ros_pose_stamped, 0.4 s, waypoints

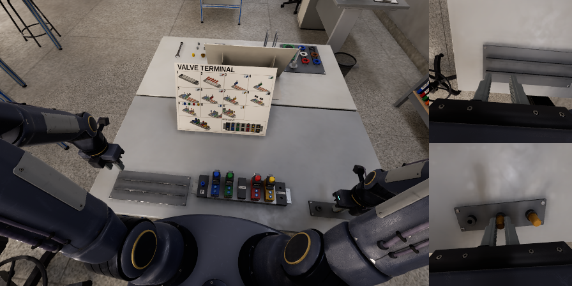R 261 -422 37, -1 0 -100, -1 -100 0, 13. L 302 383 134, -1 0 -100, -1 -100 0, 32. Base. Head 6 57. Camera 42 7 737, 55 5 -84, 10 -100 0
right_pose: {position: {x: 0.2613, y: -0.4221, z: 0.0374}, orientation: {x: 1.000, y: -0.007, z: -0.004, w: 0.002}}
right_gripper: {position: 0.0131}
left_pose: {position: {x: 0.3023, y: 0.3829, z: 0.1336}, orientation: {x: -1.000, y: 0.003, z: 0.003, w: 0.001}}
left_gripper: {position: 0.0319}
base: {forward: 0.0000, left: 0.0000, turn_left: 0.000}
head: {pan: 0.098, tilt: 0.990}

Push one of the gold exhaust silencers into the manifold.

right_pose: {position: {x: 0.2630, y: -0.4100, z: 0.0638}, orientation: {x: 1.000, y: -0.007, z: -0.004, w: 0.002}}
right_gripper: {position: 0.0001}
left_pose: {position: {x: 0.3023, y: 0.3828, z: 0.1336}, orientation: {x: -1.000, y: 0.003, z: 0.003, w: 0.001}}
